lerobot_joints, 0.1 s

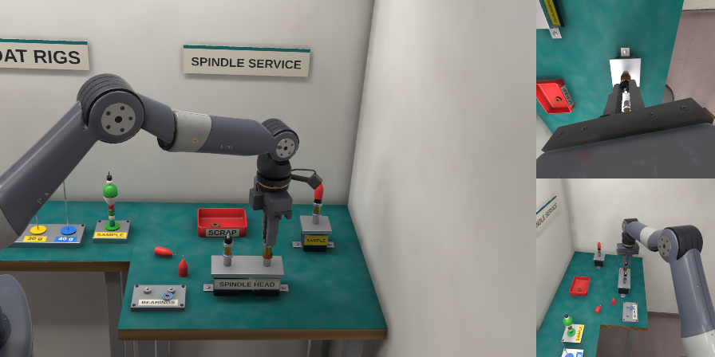R joints -5 56 47 0 77 7, 664 54 138, -1 0 -100, -4 -100 0, 15. Torso joints 490. Base. Camera 186 -1042 921, 34 81 -48, 93 -36 6
{"j1.pos": -5.0, "j2.pos": 56.5, "j3.pos": 47.2, "j4.pos": 0.3, "j5.pos": 76.6, "j6.pos": 7.5, "grip.pos": 14, "t1.pos": 489.6, "forward.pos": 0.0, "left.pos": 0.0, "turn_left.pos": 0.0}

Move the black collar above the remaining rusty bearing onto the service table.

{"j1.pos": -5.0, "j2.pos": 56.2, "j3.pos": 47.0, "j4.pos": 0.2, "j5.pos": 77.1, "j6.pos": 7.5, "grip.pos": 0, "t1.pos": 489.6, "forward.pos": -0.1, "left.pos": 0.0, "turn_left.pos": 0.0}
